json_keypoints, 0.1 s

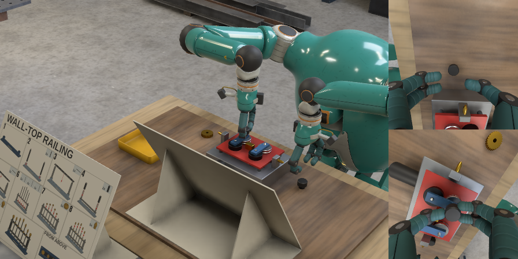R 448 -35 107, 0 0 -100, -81 -59 0, 19, tips 0 -21 129, 12 15 131, -12 15 131. L 414 164 77, 0 1 -100, 99 15 1, 38, tips 0 28 129, 12 -27 130, -12 -27 131. Base. Camera 1591 1067 1082, -56 -65 -52, -76 65 1
{"right": {"points": [448.3, -35.0, 226.9, 463.5, -23.2, 106.9, 432.2, -45.9, 106.9], "thumb": [0.0, -20.8, 129.1], "index": [11.5, 15.3, 130.7], "middle": [-11.5, 14.7, 130.6]}, "left": {"points": [413.9, 162.6, 197.4, 442.8, 168.6, 77.5, 385.7, 160.2, 77.2], "thumb": [0.0, 27.8, 129.3], "index": [11.5, -27.1, 130.1], "middle": [-11.5, -27.0, 130.9]}, "base": [0.0, 0.0, 0.000]}

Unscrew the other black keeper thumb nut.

{"right": {"points": [450.7, -34.9, 227.9, 454.3, -23.5, 107.9, 443.9, -45.2, 107.9], "thumb": [0.0, -11.5, 124.9], "index": [11.5, 6.5, 126.3], "middle": [-11.5, 6.1, 126.1]}, "left": {"points": [414.2, 162.4, 197.2, 443.1, 168.4, 77.4, 385.9, 160.0, 77.1], "thumb": [0.0, 28.5, 129.2], "index": [11.5, -27.6, 130.0], "middle": [-11.5, -27.7, 130.8]}}
